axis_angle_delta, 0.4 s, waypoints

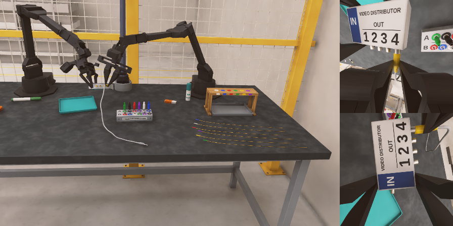R 322 -117 126, 42 31 -85, 91 -14 40, 55. L 378 -42 160, 36 -36 -86, 23 93 -30, 9. Camera 1531 105 553, -90 11 -42, 9 99 5

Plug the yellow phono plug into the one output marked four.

right position: -0.3 0.0 0.0; rotation: 0.58 0.33 -0.75 0.7; gripper: 4.4
left position: -0.2 0.0 0.1; rotation: 0.73 -0.29 -0.62 0.3; gripper: 0.0
